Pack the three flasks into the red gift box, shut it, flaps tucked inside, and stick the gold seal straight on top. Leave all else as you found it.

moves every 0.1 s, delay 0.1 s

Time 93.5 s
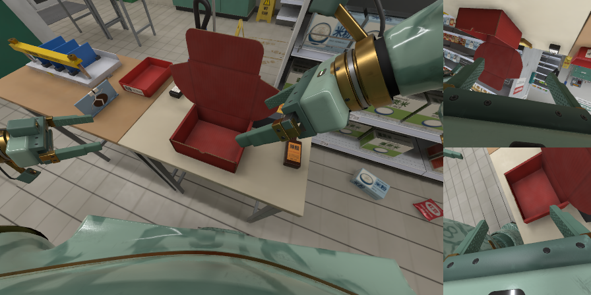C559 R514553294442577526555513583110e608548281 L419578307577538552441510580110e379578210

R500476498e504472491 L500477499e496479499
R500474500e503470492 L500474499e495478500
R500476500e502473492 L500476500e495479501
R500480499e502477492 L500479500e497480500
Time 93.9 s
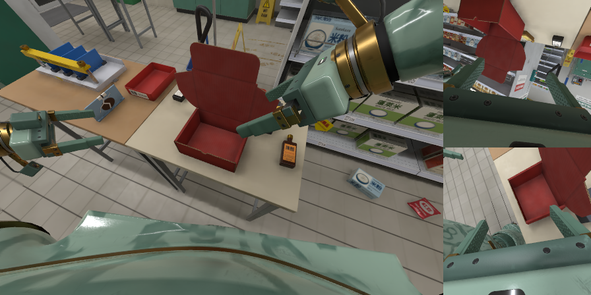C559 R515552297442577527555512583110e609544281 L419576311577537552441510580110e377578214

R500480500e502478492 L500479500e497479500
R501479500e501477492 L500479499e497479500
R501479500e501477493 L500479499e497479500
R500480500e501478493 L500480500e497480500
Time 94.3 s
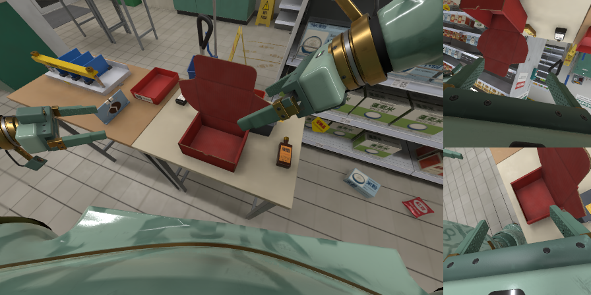C559 R515552301442577527555512583110e610543281 L420576314577537552441510580110e376578218

R500480500e501478493 L500480500e497480500
R500481500e501479493 L500481500e498480500
R500480500e501478493 L500480500e498479500
R500478500e501476493 L500478500e497477500
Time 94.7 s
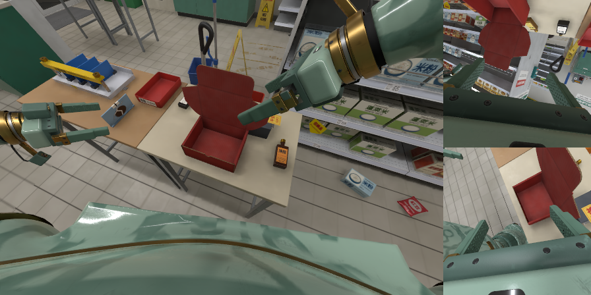C559 R515552304442577527555512583110e611543282 L420577317577537552441510580110e376578221

R500479500e501476494 L500479500e497477500
R500480500e501478494 L500480499e498478500
R500479500e501477494 L500479500e498478500
R501481500e502477494 L500481500e498477499
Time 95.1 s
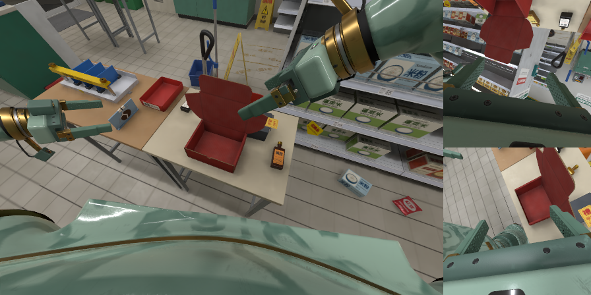C559 R516553307442577527555512583110e612542282 L420577320577537552441510580110e375578223

R501486500e502481494 L500486500e499480499
R500493500e501489496 L500493500499500500500e499488499
Re502495498
hold
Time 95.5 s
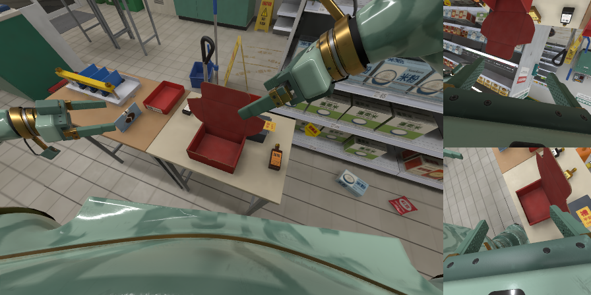C559 R516555308442577526555512583110e613542281 L421580322577538552441511580110e375578225

hold
hold
hold
B501502494
B502507482
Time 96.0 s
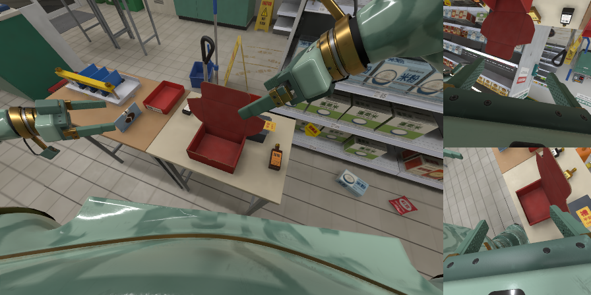C559 R516555308442577527555512583110e613542281 L421579322577538552441511580110e375577225

B504513468
B506518456
R499499501499500500500 B508523445
B509526436
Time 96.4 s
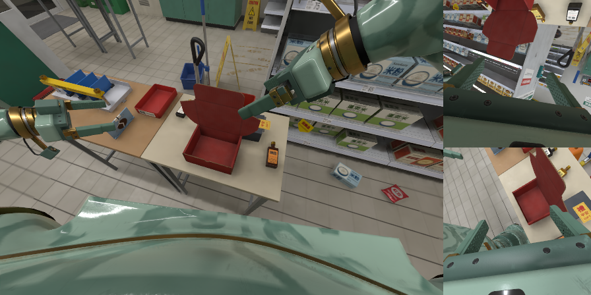C559 R516554308442577527555512583110e612542279 L421579322577538552441511580110e373578228

R500500500 B511528430
B512529426
B512530424
B511530426
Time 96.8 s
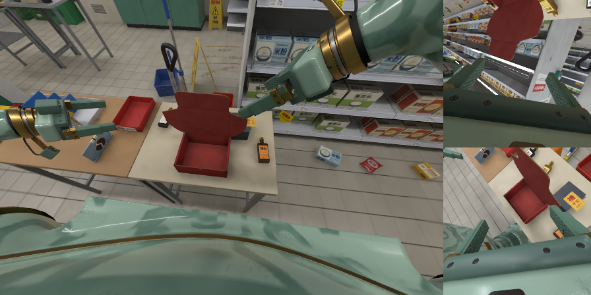C559 R516555308442577526555513583110e613542279 L421579322577538552441511580110e373577229

B510528430
B509525438
B507521447
B506517458
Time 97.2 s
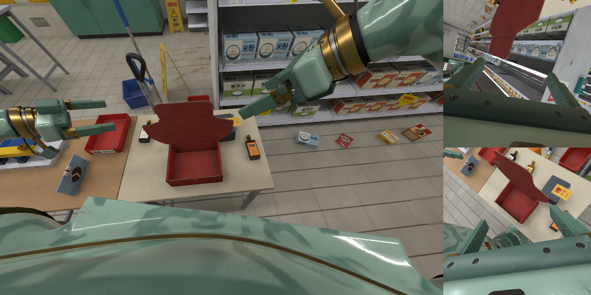C559 R516555308442577526555513583110e613542280 L421579322577538552441511580110e374577227

B504512470
B502507484
hold
hold
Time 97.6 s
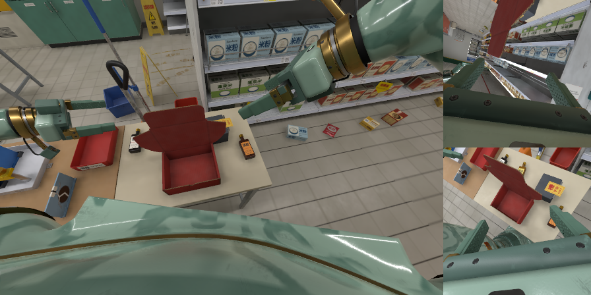C559 R516555308442577526555513583110e613542281 L421579322577538552441511580110e375577224

hold
hold
hold
R497512508499503497466 L494498504500493496466
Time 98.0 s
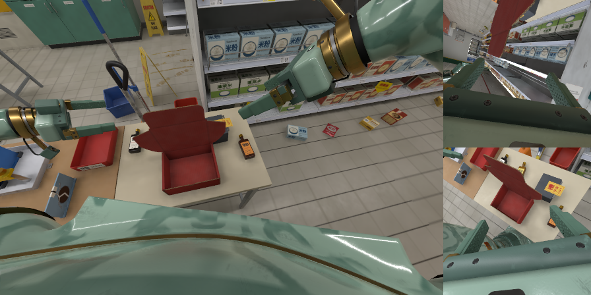C559 R516555308442577526555513583110e613542281 L421579322577538552441511580110e375577224

R495524516498506495500 L488496507499487491500
R494529518498508494500 L485496509499485489500
R495530518499509494500 L484496509500485488500
R496529516500509494500 L485495508500486487500
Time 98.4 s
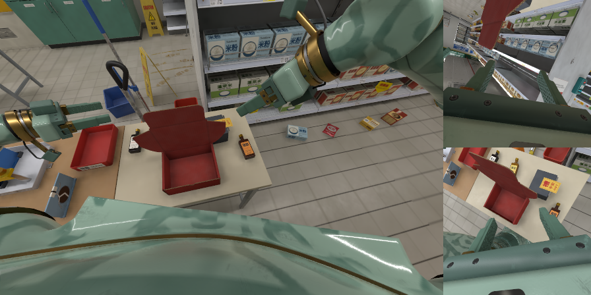C559 R514565315450582529563511577076e608544285 L416578325571529564429520568076e381584221

R497530515501509494500 L485495508500487486500
R498532513502509495500 L485496508501488486500
R499533512503509495500 L485497507501488485500
R500533510504510496500 L485496507501489484500
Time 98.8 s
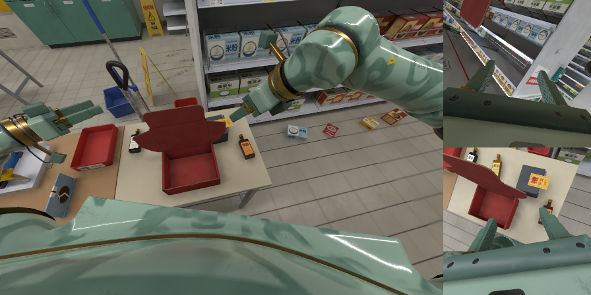C559 R513578321461585536573505568076e603547288 L409576328561515577423535554076e388591219

R500532508504510496500 L485496506501490484500
R501533507505509497500 L485497506502491484500
R503532506505509498500 L485497505502492483500
R505533505505509498500e496508500 L485498505501492483500
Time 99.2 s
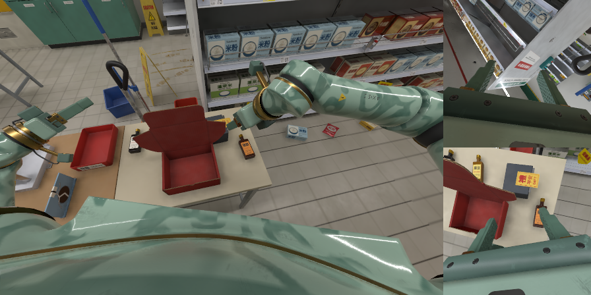C559 R513593325471584546582497557076e600554289 L402575331551500586427553544076e396597220

R505532506504509498500e495486507 L486499504501493483500
R505532506503508499500e492470512 L486500504502494482500
R507532507501507499500e489465513 L485500504502495481500
R510531507499507499500e490479509 L485501503501496482500
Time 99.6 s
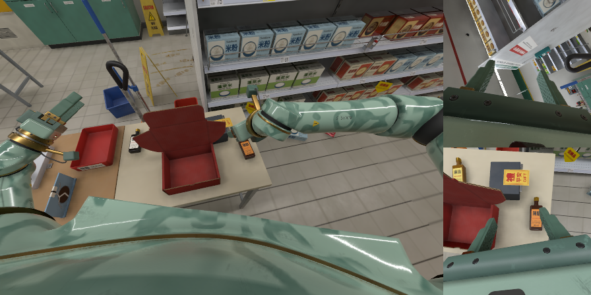C559 R515607327479582553588492546076e596545293 L396575333541486590440570538076e404603222

R511531507497506500500e492493505 L485503501500496483500
R512532507496506500500e494502503 L485504500500496482500
R512530508496506500500e498510500 L486504500500497481500
R513530508494505500500e500515498 L486506500500497481500
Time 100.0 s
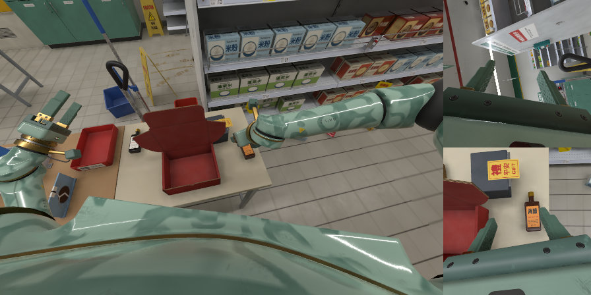C559 R520621331485584552592493538076e594545294 L390577334530476592459584535076e409606224

R514530508493505500500e501515497 L486507499500498482500
R515530509492505500500 L486509498499498482500
R515529509492504500500 L487511497498497482500
R516529509491504500500 L486514496497497481500
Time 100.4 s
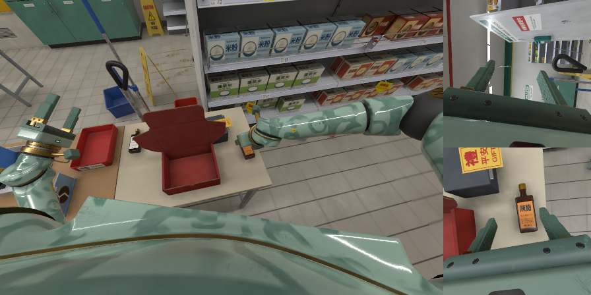C559 R526634335488589543595497532076e594552293 L384580334520470593482593533076e415608225

R515526509491504500500 L487515495496497482500
R509516505 L488517493496496483500
R503506501498501500500 L488520491495495483500
L489522490493493484500
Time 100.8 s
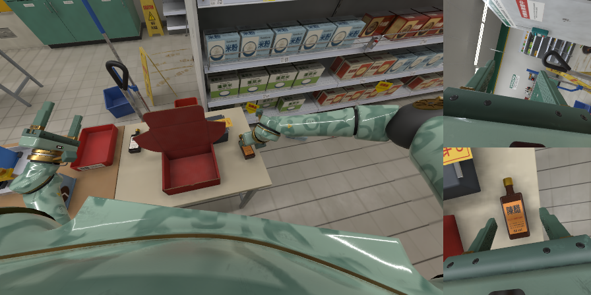C559 R530643337490593534596500528076e593555292 L378587331506472596506596527076e419609222

L490524489492492485500
L491525488492491486500
L491525487492489487500
L492526487492488488500e514497485
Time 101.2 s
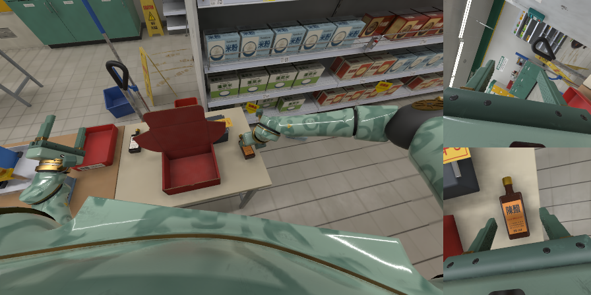C559 R530643337490593534596500528076e593555292 L374598326489484598525595518076e424608215

L494526488492488488500
L495527489493488488500
L496526490494487489500
L497524493494487488500
